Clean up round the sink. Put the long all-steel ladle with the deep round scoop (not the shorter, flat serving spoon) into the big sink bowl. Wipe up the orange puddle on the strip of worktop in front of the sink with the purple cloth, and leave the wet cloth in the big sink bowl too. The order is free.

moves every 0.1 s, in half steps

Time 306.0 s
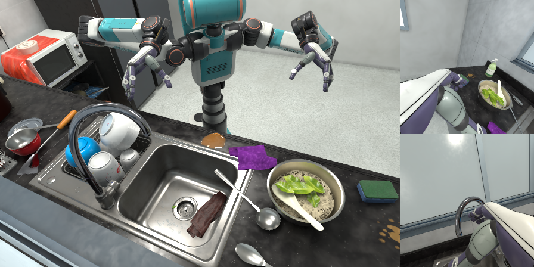C546 R456603397537555426420478444093t515490622i521603619m504605623r487605619l472601598e389596487 L582632429450562440421495561093t515510622i521397619m504395623r487394619l472398598e630654519

hold
L489510495499506493500t500498500i500501500r500502500l500501501
L473524486496518483500t500490502i500505502m500503501r500504500l500503502
L459538478494526473500t500499500i500501500m500502500r500501500l500501501
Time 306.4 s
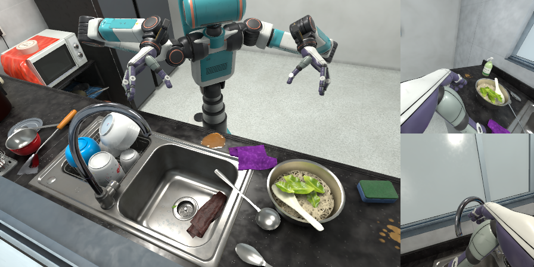C546 R456603397537555426420479444093t515490622i521603619m504605623r487605619l472601598e389596487 L578636427451566443426503567092t515505623i521399620m504396623r487397620l472400600e630656518

R499498502 L452548475493532466500t500498500i500503501m500504500r500503500l500502501
L446552475492534464500t500499499i500503501m500503500r500505500l500503502
L444552474492536464500m500504500r500505500
L445552472491536466500t500497500i500503501m500504500r500504500
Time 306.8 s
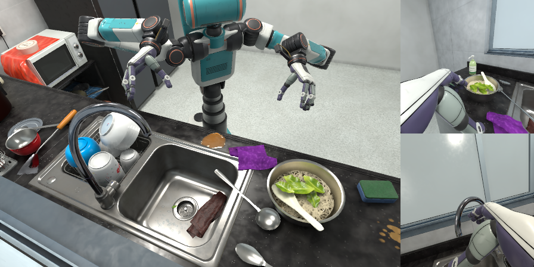C546 R456603397537555426420479444093t515490622i521603619m504605623r487605619l472601598e389596487 L568646422456575450447523582088t515504622i521402621m504400623r488402620l472403601e627661515

L446552473491534466500t500496500i500504501m500504500r500504500l500503501
L446552473492534464500t500496500i500504501m500504500r500504500l501504502
L444552474492536464500t500496500i500504501m500504500r500504500l500502501e484510476
L446552475491536466500t500496500i500504501m500504500r500504500l500503501e484506476
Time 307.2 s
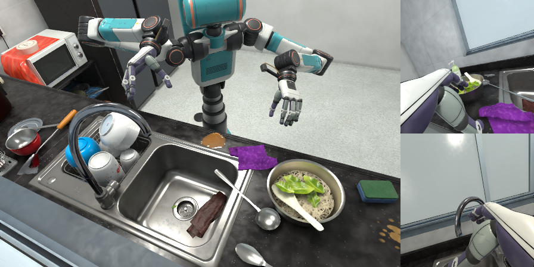C546 R456603397537555426420479444093t515490622i521603619m504605623r487605619l472601598e389596487 L555660415466584457484540590078t515499622i521407622m504405623r488407620l472407603e623664510

L446552475491534466500t500496500i500504501m500504500r500504500l500502501
L444552474492534464500i500505501m500504500r500504500l500502501
L444552474492534464500t500497500i500505501m500504500r500504500l500502501
L451548477492532468500t500497500i500505501m500504500r500504500l500503501
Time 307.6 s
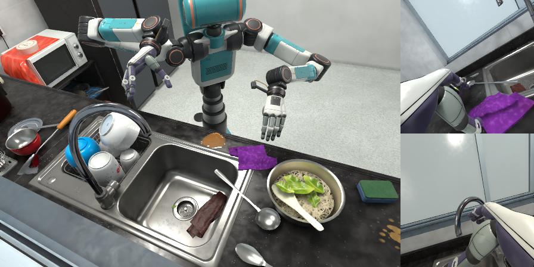C546 R456603397537555426420479444093t515490622i521603619m504605623r487605619l472601598e389596487 L544670410478588459515545588070t515496622i521412623m504410623r488411620l472409604e618666502

L460540481494526473500t500497500i500504500m500505500r500504500l500504501
L474524489496516483500t500497500m500505500r500503500
L488510497t500497500r500502500l500501500
L497500501500502500500t500497500l500498500
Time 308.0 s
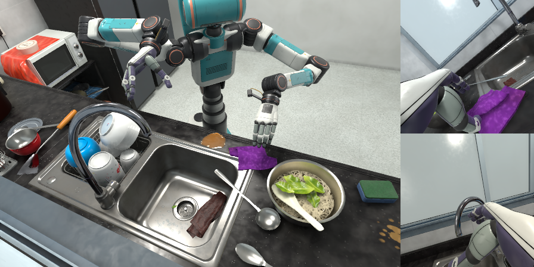C546 R456603397537555426420479444093t515490622i521603619m504605623r487605619l472601598e389596487 L538676407484590459532544584061t515492622i521416623m504415623r488415620l472413605e615666498

Lt500496499i500502500m500502499l501500500
Lt500485498i500508500m500505499l501502501
Lt499500500i500501500m499500500l500498500
Lt500503500i500497500m500499500l500502501
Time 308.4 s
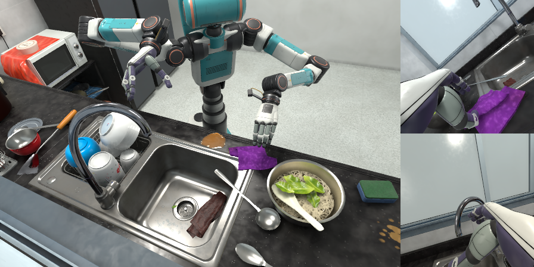C546 R456603397537555426420479444093t515490622i521603619m504605623r487605619l472601598e389596487 L538676407484590459533544584048t515482621i521421623m504419622r488415620l472413605e615666498

L499502497i500495500
L494514489t500503500m500499500
L489526480
L489538474
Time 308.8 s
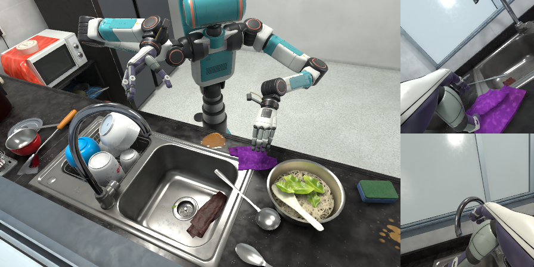C546 R456603397537555426420479444093t515490622i521603619m504605623r487605619l472601598e389596487 L537679405484590459533544584058t515489622i521416623m504416623r488415620l472415605e614668497

L490542476
L495540487e490516498
L497532497t500499500i500501500m500502500r500502500l500502501e497512503
L500520500i500501500m500501500r500503500
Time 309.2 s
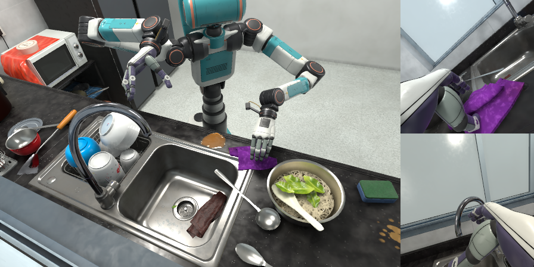C546 R456603397537555426420479444093t515490622i521603619m504605623r487605619l472601598e389596487 L536689401484590459533544584057t515489622i521417623m504417623r488416620l472416606e611672496

L500508500t501489499i500505500m500503500r500506500l500505501
Lt500499500i500501500m500501500r500501500l500501500
L499502502t500498500i500503500m500505500r500503500l500503501
L499502502t500500501i500504500m500505500r500505500l500501500
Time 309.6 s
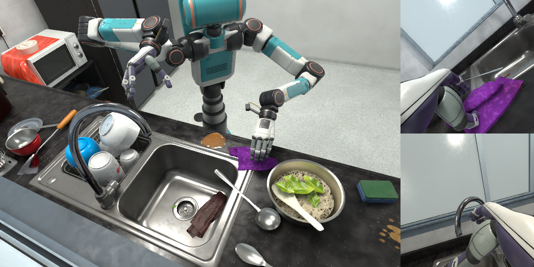C546 R456603397537555426420479444093t515490622i521603619m504605623r487605619l472601598e389596487 L536689401484590459533544584048t515483621i521420623m504420623r488420620l472419606e611672497

L500502500t500497501i500504500m500505500r500505500l500502501
L500504500t500499500i500504500m500505500r500505500l500503501
Lt500497500i500505500m500505500r500505500l500505501
L500504500t500495500i500506500m500505500r500506500l500505501
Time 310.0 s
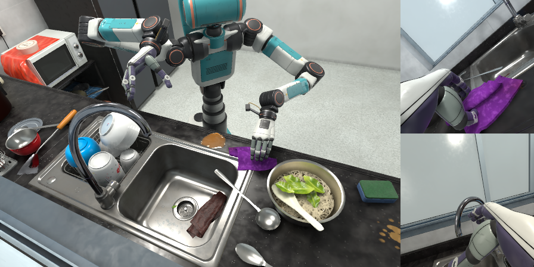C546 R456603397537555426420478444093t515490622i521603619m504605623r487605619l472601598e389596487 L536690401484590459533544584038t515479622i521426623m504427623r488427620l472423607e611673497

L500504500t500492500i500506500m500505500r500506500l500505501
L500504500t500497500i500506500m500505500r500505500l500505500
Lt500497500i500506500m500505500r500505500l500504500
L500502500t500498500i500506500m500505500r500505500l500504500
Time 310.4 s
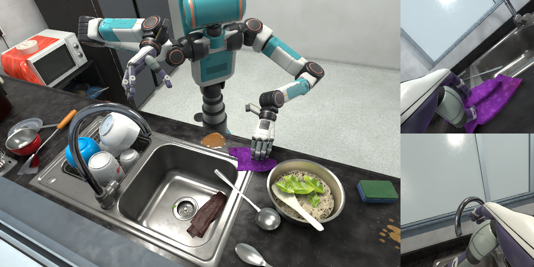C546 R456603397537555426420479444093t515490622i521603619m504605623r487605619l472601598e389596487 L536690401484590459533544584025t515473621i521433623m504433623r488433620l472429608e611673497

Lt500496500i500506499m500505500r500505500l500506500
L500504500i500505499m500505500r500504500l500506500
Lt499496500i500505499m500505500r500505500l500505500
L500502500i500502500m500505500r500504500l500505500
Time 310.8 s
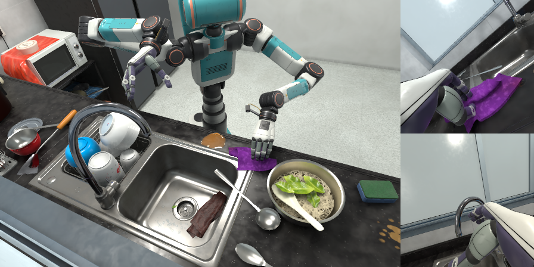C546 R456603397537555426420479444093t515490622i521603619m504605623r487605619l472601598e389596487 L536691401484590459533544584014t515468621i521439622m504439623r488439620l472436608e611673497

L500504500t499498501m500505500r500505500l500505500
Lt500497501i500501500m500505500r500506500l500505500
L500504500t500497501i500502500m500506500r500506500l501505500
Lt500496500i500504499m500506499r500506500l501505499
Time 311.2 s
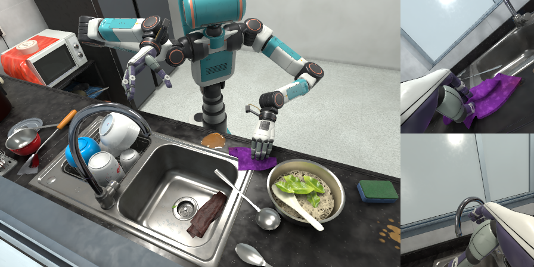C546 R456603397537555426420478444093t515490622i521603619m504605623r487605619l472601598e389596487 L536691401484590459533544584007t516464622i521441622m504443624r488446620l472442608e611674497

Lt500496500i500505499m500507499r500506500l500506499
Lt499496500m500507499r500506500
Lt499495500m500507499l500501500
L499502502t499498500i500504499m501503499l500501500
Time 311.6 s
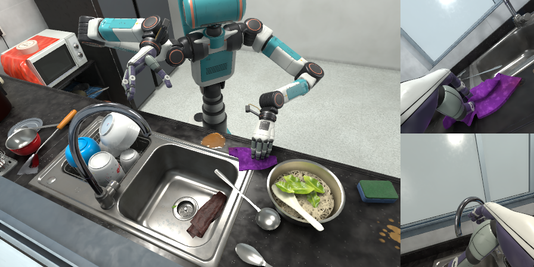C546 R456603397537555426420478444093t515490622i521603619m504605623r487605619l472601598e389596487 L536691401484590459533544584004t515463623i521443622m503446625r488452620l472446607e611674497

L486492513t500499499i500505499l500504499
L468480530l500504499
L447480543500508500500i500505499m500503498
L435490551498516499500
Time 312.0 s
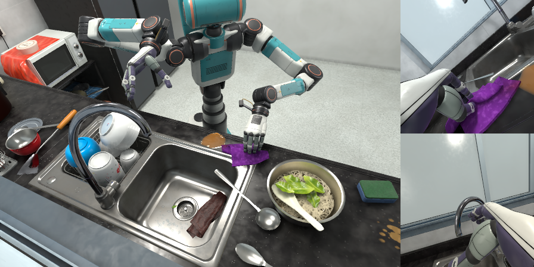C546 R456603397537555426420479444093t515490622i521603619m504605623r487605619l472601598e389596487 L527688408482590460536544582004t515465623i521446621m504446624r488452620l472450606e610674496

L427506554497520501500i500505499
L425516553497524501500e485512494
L428516547499520502500t500491497m501504498
L431508540499514502500t502475490i499511496m501508497
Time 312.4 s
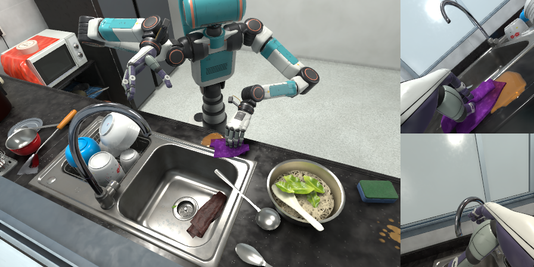C546 R456603397537555426420478444093t515490622i521603619m504605623r487605619l472601598e389596487 L511691419476589461547546575002t516465622i522448620m504447623r488452620l472450606e606678495

L435504535t505463480i498518492m501512494
L441502531t506459475i497521490m501514493
L444502529t506459474i497522489m501515492
L445500527
